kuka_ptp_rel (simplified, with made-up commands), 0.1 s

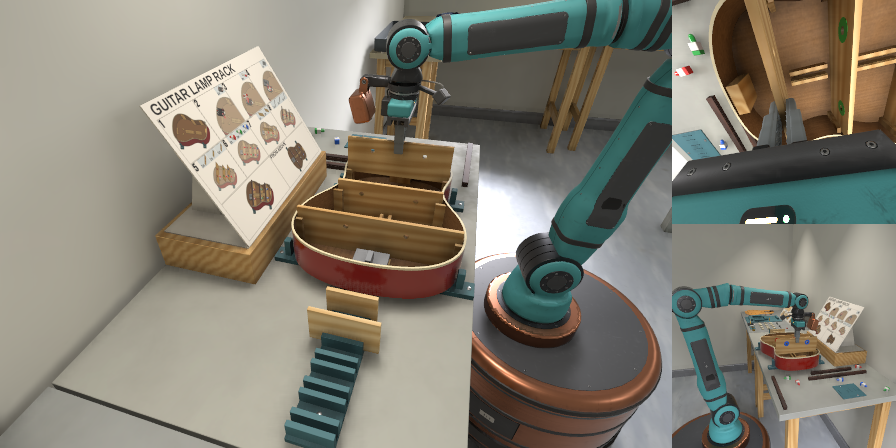R joints 7 -16 114 0 82 11, 487 -53 142, 0 0 -100, 31 95 0, 7. Camera 635 788 549, 0 -80 -60, -100 1 -2

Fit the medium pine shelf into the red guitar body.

PTP_REL {A1 0.00, A2 0.03, A3 0.56, A4 0.00, A5 -0.59, A6 0.00}
GRIP(0.5)
